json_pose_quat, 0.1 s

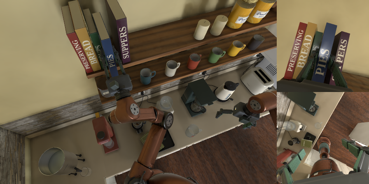R 559 -114 1640, 0 0 -100, 0 -100 0, 138. L 457 552 2012, 68 67 30, 71 -71 0, 33. Camera 101 239 2499, 43 21 -88, 42 -91 -1
{"right": {"position": [0.559, -0.114, 1.640], "rotation": [0.000, 1.000, 0.000, -0.001], "gripper": 0.138}, "left": {"position": [0.457, 0.552, 2.012], "rotation": [0.309, -0.549, -0.225, -0.744], "gripper": 0.033}}

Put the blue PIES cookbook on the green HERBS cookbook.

{"right": {"position": [0.558, -0.115, 1.640]}, "left": {"position": [0.440, 0.536, 2.024], "rotation": [0.310, -0.543, -0.223, -0.748], "gripper": 0.000}}
